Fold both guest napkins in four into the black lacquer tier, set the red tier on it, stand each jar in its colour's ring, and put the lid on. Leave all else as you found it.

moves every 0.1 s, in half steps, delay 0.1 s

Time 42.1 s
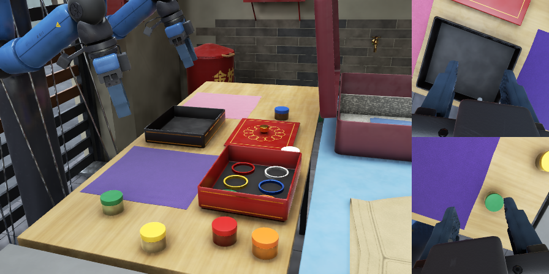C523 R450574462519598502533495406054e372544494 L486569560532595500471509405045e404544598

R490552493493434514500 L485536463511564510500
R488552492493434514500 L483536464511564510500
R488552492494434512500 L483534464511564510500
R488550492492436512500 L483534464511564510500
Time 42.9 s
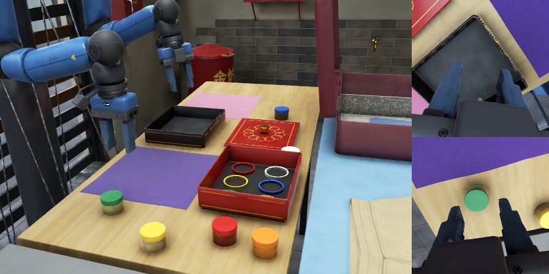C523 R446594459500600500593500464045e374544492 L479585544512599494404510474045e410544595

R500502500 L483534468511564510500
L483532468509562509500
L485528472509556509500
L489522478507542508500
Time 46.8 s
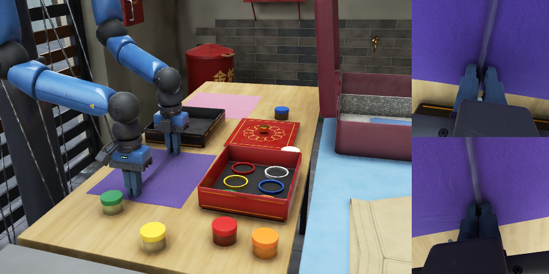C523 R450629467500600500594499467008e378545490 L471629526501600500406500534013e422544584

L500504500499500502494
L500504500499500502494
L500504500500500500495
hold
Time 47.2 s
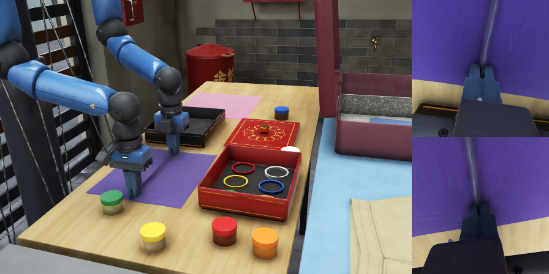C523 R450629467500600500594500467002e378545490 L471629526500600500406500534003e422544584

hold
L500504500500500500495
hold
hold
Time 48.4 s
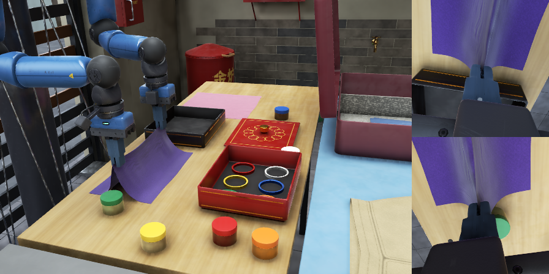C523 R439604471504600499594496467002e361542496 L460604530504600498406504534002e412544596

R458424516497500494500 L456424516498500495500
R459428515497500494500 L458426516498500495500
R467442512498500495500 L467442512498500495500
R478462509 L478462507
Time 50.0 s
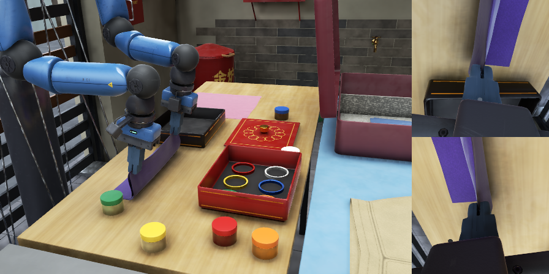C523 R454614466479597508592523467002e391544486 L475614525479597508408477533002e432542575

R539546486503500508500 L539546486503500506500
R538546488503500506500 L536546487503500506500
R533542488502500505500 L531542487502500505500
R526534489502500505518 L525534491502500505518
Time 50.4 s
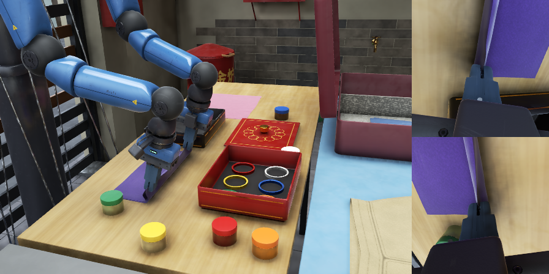C523 R462624463473596510590529467002e407540481 L483624522473596510410472532002e445535565

R514518494 L513518496
hold
hold
hold
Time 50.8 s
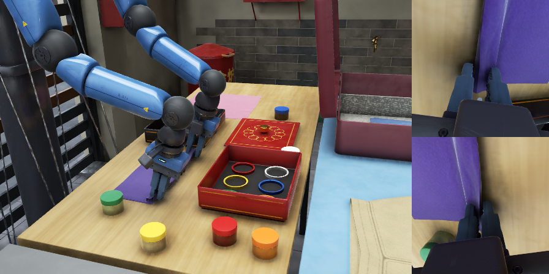C523 R464627462472595510590530468020e411538479 L485627521472595510410470532020e449533562

hold
R503496499 L503496499
R508478497498500495500 L508478497497500496500
R510456494496500491540 L511456497496500491540
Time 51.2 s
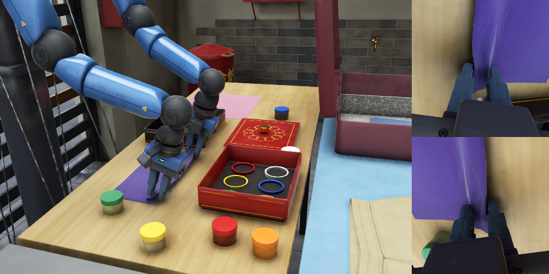C523 R465625462473596510590528467020e410539480 L486625521473596510410472532020e447534563

R493442496495500488540 L498442508496500487540
R473436500494500486540 L482436518495500484540
R463434501495500484540 L472434524495500484535
R450432501494500481540 L461432532494500481500
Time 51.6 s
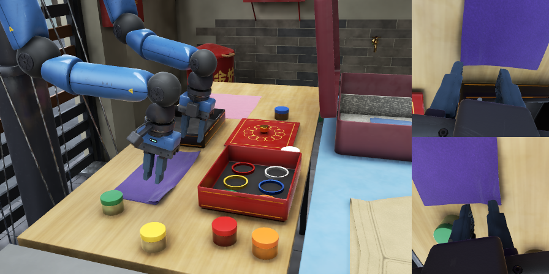C523 R461611461484599506593517466029e396543484 L484611524485599506407484533057e434541574

R436430501493500478533 L450430540492500480500
R438440502492500480500 L453440539492500480500
R453456503494500486500 L462454530494500486500
R472474501497498492500 L477474518497500492500
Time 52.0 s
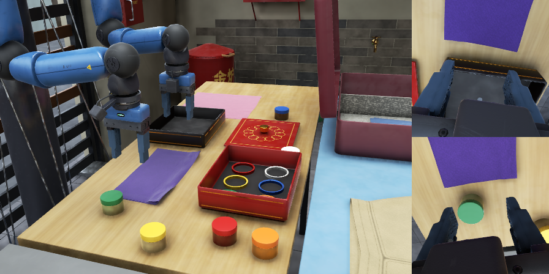C523 R449598461499600500594501466062e376544491 L474598532499600500406499534063e419544588

R491490500 L493492505
R501500498499500502500
hold
hold
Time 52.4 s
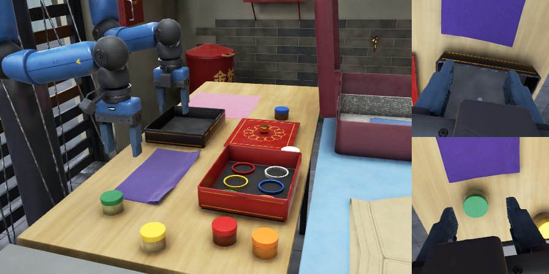C523 R448597461500600500594500466062e374544492 L473597532500600500406500534063e417545589

hold
hold
R496500503 L496498503
hold
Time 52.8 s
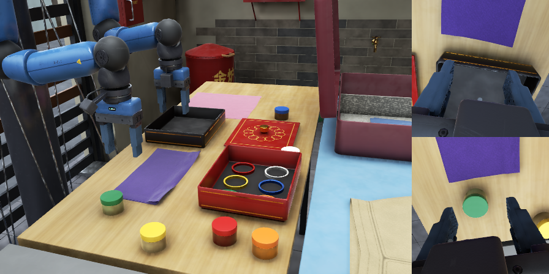C523 R447597462500600500594500466062e374544492 L473597532500600500406500534063e417545589

R500500500
hold
hold
L497506489500486500500
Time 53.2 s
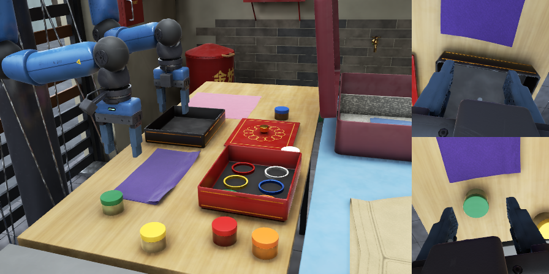C523 R447597462499600500594500466062e374544492 L473597532500600500406500534063e417545590

L491514478500472500500
L487524464500456500500
L484532453500442500500
L485534447500434500500
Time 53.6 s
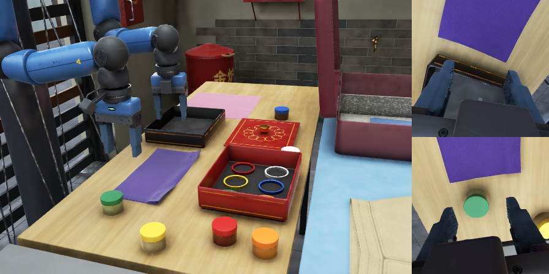C523 R447597462500600500594500466062e374544492 L470602525500600500400500502063e419544586

L484534444500432500500
L484534444500432500500
L483534446498432499500
L483534446498432499500
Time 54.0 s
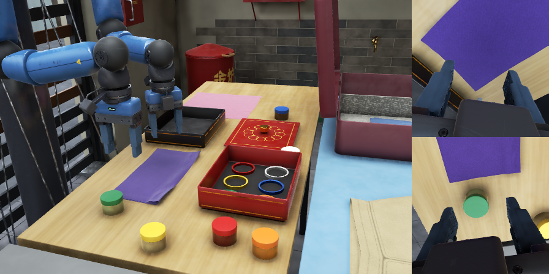C523 R447597462499600500594500466062e374544492 L467610512500600501412501452063e423543579

L483534446497432501500
L483534446497432501500
L483536446500434500500
L486546457500444500500
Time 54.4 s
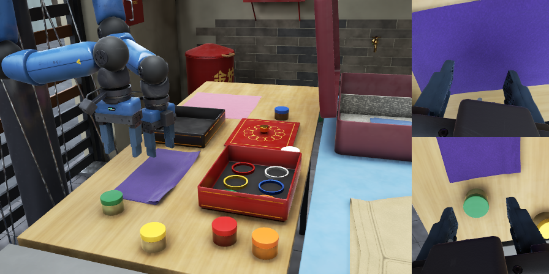C523 R447597462500600500594500466062e374544492 L463618500500600501448501415063e427541569

L490552468500460500500
L495544484497480501500
L497530496497494501500
L499522502
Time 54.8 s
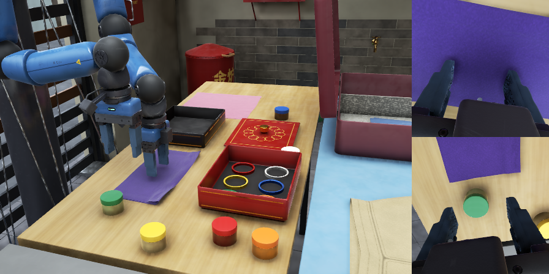C523 R447597461500600500594500466062e374544492 L462628496500600500465500406063e429539563

L500514500500500500460
L500508500500500500460
L501508503500500500490
L501508503500500500490
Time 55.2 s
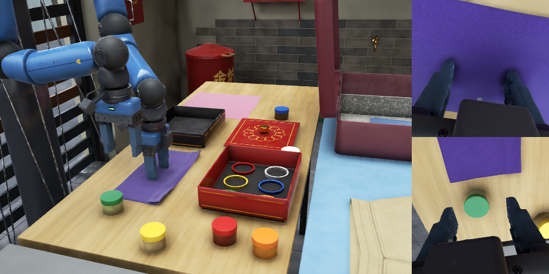C523 R447597462500600500594500466062e374544492 L462629496500600500465500406062e430538561

L499508502500500500490
L499506502500502500490
L500504504500502500490
L500502504500500500490
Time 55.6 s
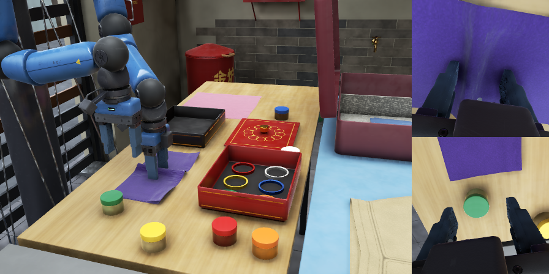C523 R447597462500600500594500466062e374544492 L462629496500600500465500406053e430538562

L500504504502500501490
L499504502500500500490
L499502502500500500490
L499502502500500500490
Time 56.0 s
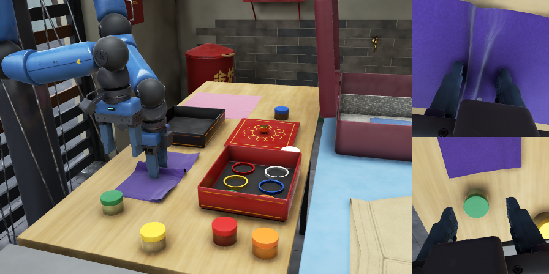C523 R447597462500600500594500466062e374544492 L462629496500600500465500406043e430538562

L499504502500500500490
hold
L499502502502502501490
L499502502502502501490
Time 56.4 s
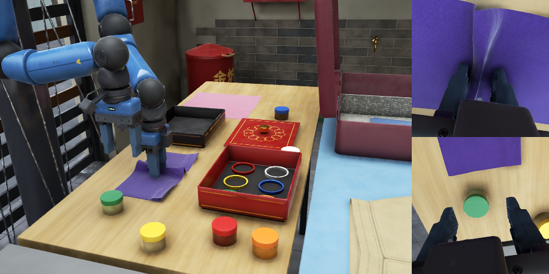C523 R447597462500600500594500466062e374544492 L462629496500600500465500406033e430538562

L499504502500500500490
L501504503500500500490
L501502503500500500490
L499502502500500500490
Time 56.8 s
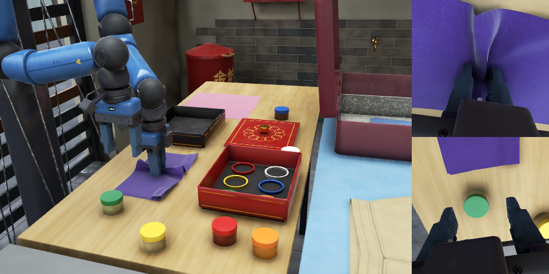C523 R447597462500600500594500466062e374544492 L462629496500600500465500406023e430538562

L499504502500500500490
L499504502500500500493
L499502502500500500494
L499498502500500500494
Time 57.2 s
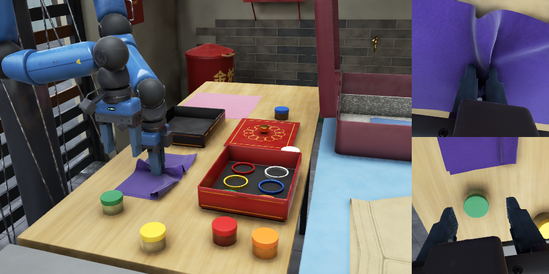C523 R447597462500600500594500466062e374544492 L462629496500600500465500406012e430538562

L499486502502502501494
L500464500500502500495
L500438500500500500500
L499422502
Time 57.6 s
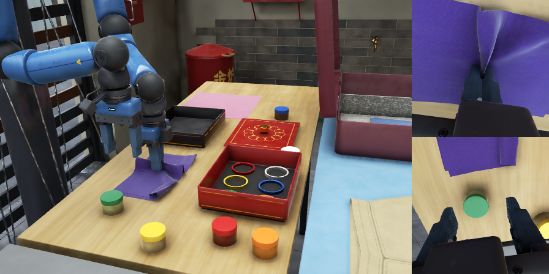C523 R447597461499600500594500466062e374544492 L462621496500600500465500406003e428540565

L500414500
L501412503
L503412504
L505412512501500498500
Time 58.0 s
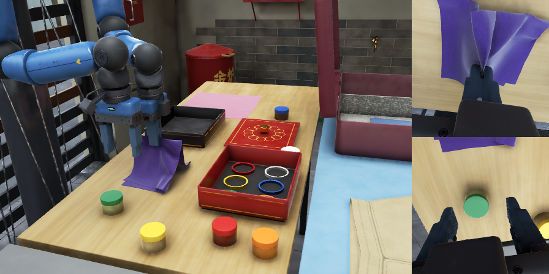C523 R447597462500600500594500466062e374544492 L462602496500600500465500406002e427541568

L510414528499500497500
L514422548498500495500
L517438567498500495500
L519456580500498496500
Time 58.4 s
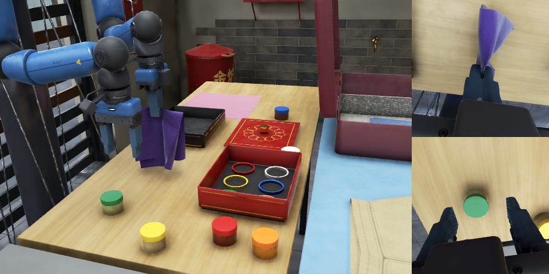C523 R447597461500600500594500466062e374544492 L464585506504600498465499406002e424543576

L519476586
L516488587
L516496587
L516500587501498498500
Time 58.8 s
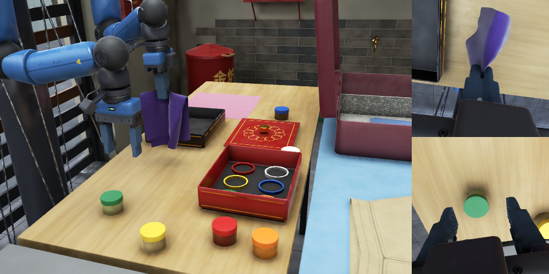C523 R447597462500600500594500466062e374544492 L468582525504600498465500406002e419544587

L513500588
L513500588
L516500587
L513500579502498501500
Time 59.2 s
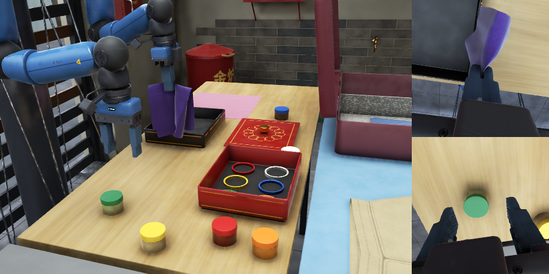C523 R447597462500600500594500466062e374544492 L471582544505600498466500406002e410544596

L511500562
L508500540
L504500518
L500500504
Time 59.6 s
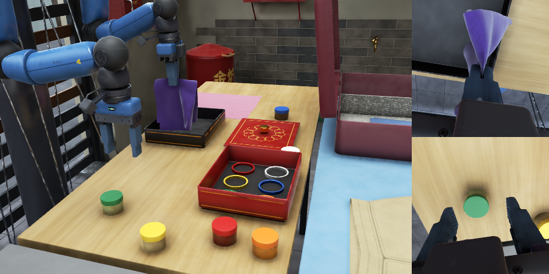C523 R447597462500600500594500466062e374544492 L473582554504600498467500406002e406544598

hold
hold
hold
hold
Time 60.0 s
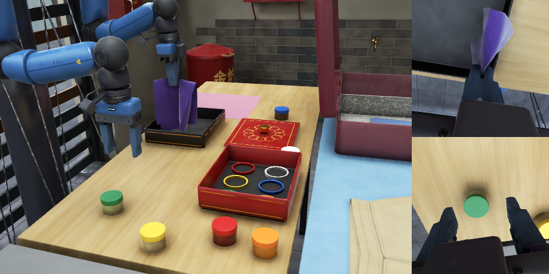C523 R447597462500600500594500466062e374544492 L472582554504600499467500406002e406544598

L503500499
hold
L503500499
hold
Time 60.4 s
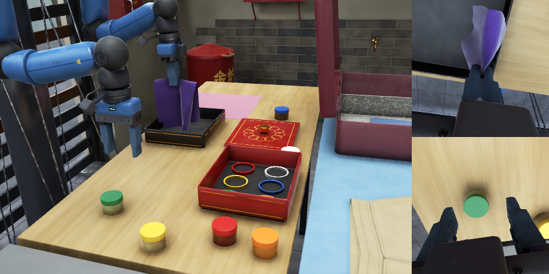C523 R447597462500600500594500466062e374544492 L473582554504600499467500406002e406544598

hold
hold
L501518503
L503540504501498503500
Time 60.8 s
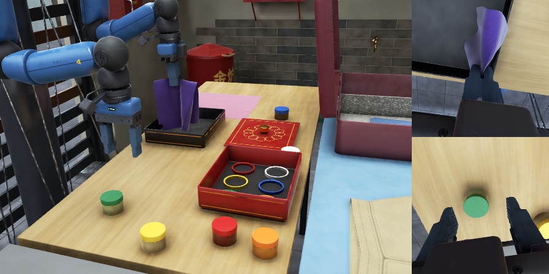C523 R447597462500600500594500466062e374544492 L473583554504600499467500406002e406544598

L504552505502498505500
L505554507501500507500
L508550520496500507500
L511544531490500506500
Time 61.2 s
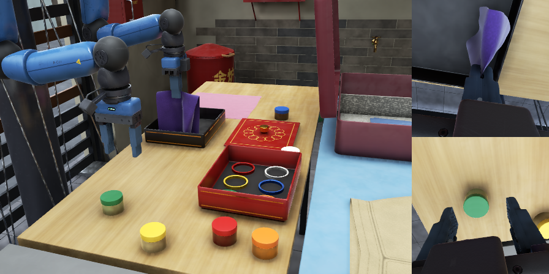C523 R447597462500600500594500466062e374544492 L474594556500600499468499405002e406544597

L514540539487500504500
L515540541487500503500
L516542544487500503500
L516544547487500504500
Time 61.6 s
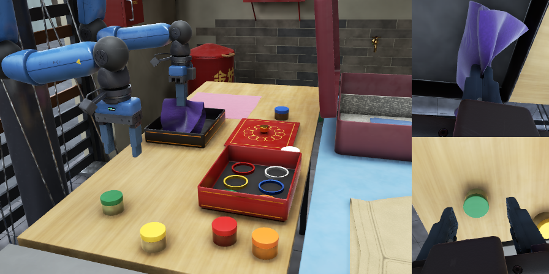C523 R447597462500600500594500466062e374544492 L478604566496599488468487406002e403544595

L516546547489500503500
L517546545489500503500
L516544542491500504500
L513542540492500503500
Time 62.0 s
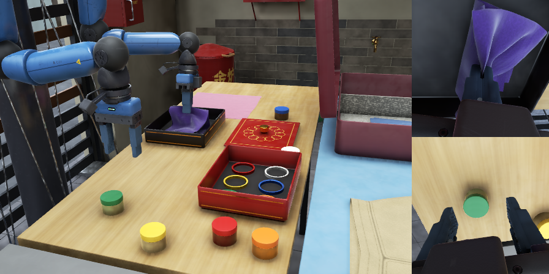C523 R447597462500600500594500466062e374544492 L481615576492597479468477408002e407544592

L512540538492500503500
L512540538492500503500
L512534533495500502500
L508526524497498501518
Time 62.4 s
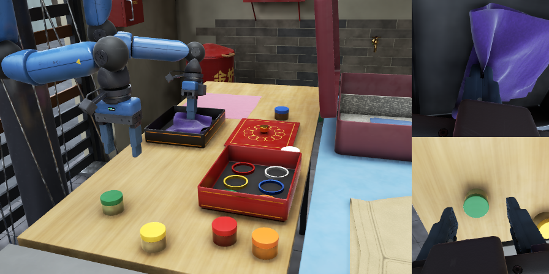C523 R447597462500600500594500466062e374544492 L484624584491596473469471409002e413545591

L504514513
L500504504500500500500
L500500500
R500498504500500500482 L500496500
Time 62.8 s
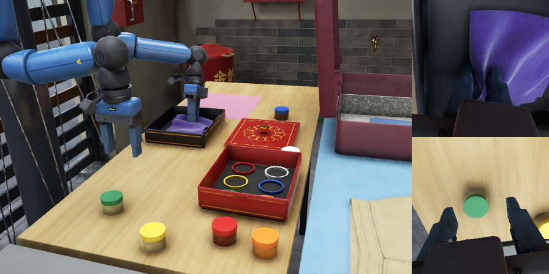C523 R447597462500600500594500466062e374544492 L484626585491596472469470409020e415545591

R506498523 L503474504503500499500
R515496549 L503450506505504498525
R525494583500502500500 L502426505507518495500
R530492608 L502414501509534491500
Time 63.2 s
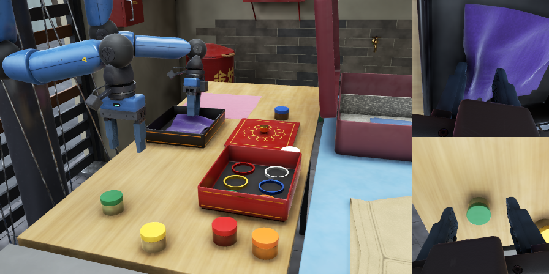C523 R450596472499600499594500466051e373544491 L485615586491597476463475410045e412545591

R532490616 L502432492509550491500
R533492610503502499500 L502462483507564490500
R527494586 L502476479506570489500
R518496557 L502478479505570491500
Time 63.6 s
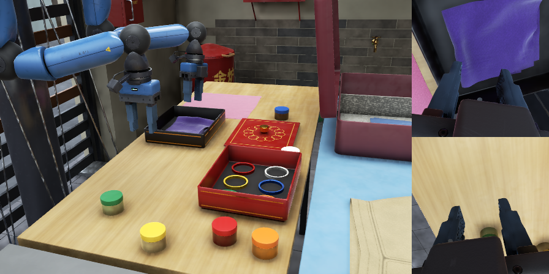C523 R457594495500600499594500465044e378545490 L485604584491599486426484435045e411544592

R508498529 L501476480505572491500
L501476480504570488500
L501476480504570488500
L502476479506570489500
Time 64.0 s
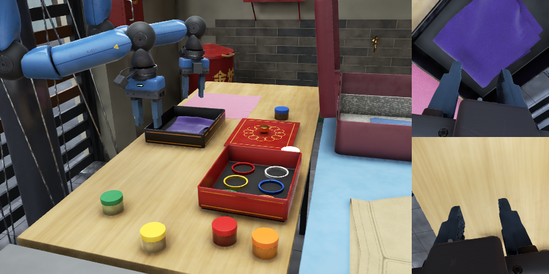C523 R458594499499600500594500465044e379545490 L486599579494600494402493483045e410544592

L504478479505568491500
L505480482505564491500
L503484486502548492500
L501490489500532496500
